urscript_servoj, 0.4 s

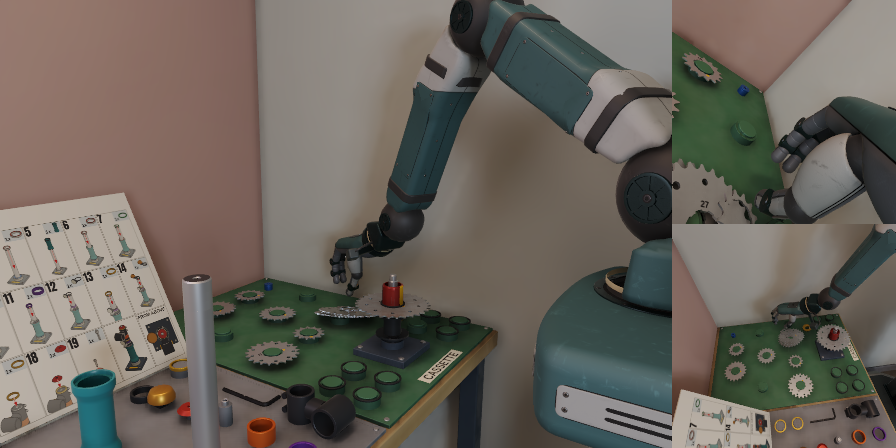R joints 25 48 107 -30 0, 642 -250 55, 28 -13 -95, 86 -40 31, 30, tips 15 25 124, 21 69 125, 5 69 125. Torso joints 646. Base. Camera 18 632 405, 58 -79 -20, -81 -59 -1
servoj([0.4292, 0.8377, 1.8670, -0.5256, 0.0005])
rq_move(176)
set_thumb([0.015, 0.025, 0.124])
set_index([0.021, 0.069, 0.125])
set_middle([0.005, 0.069, 0.125])
set_torso([0.646])
set_base([0.000, 0.000, 0.0000])

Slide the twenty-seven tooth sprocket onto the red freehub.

servoj([0.4295, 0.8763, 1.8518, -0.5490, 0.0003])
rq_move(178)
set_thumb([0.015, 0.024, 0.124])
set_index([0.021, 0.068, 0.125])
set_middle([0.004, 0.069, 0.125])
set_base([0.000, 0.000, 0.0001])
